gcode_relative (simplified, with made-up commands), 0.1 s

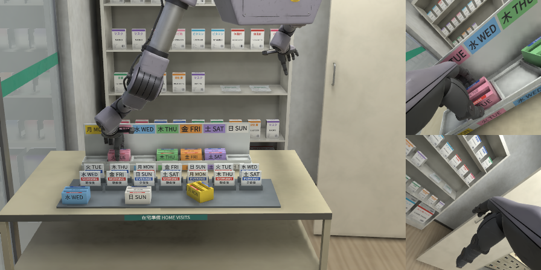R 768 -443 308, 25 -39 -89, 82 -40 41, 96, tips 15 -12 123, 26 105 124, 5 106 125, -16 106 122, -40 102 103. L 413 411 65, 19 -4 -98, -95 23 -19, 50, tips 14 -13 124, 23 -79 125, 5 -79 125, -12 -43 55, -28 -40 51. Base. Camera -1412 593 700, 92 -26 -30, -27 -96 0

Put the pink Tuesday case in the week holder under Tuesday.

T2 G91 G1 X0.2 Y0.0 Z1.1 A0.0 B0.0 C0.0 S50.0
T2 M100 (thumb) 0.0 4.0 0.0
T2 M100 (index) 0.0 -2.1 0.1
T2 M100 (middle) 0.0 -3.1 0.0
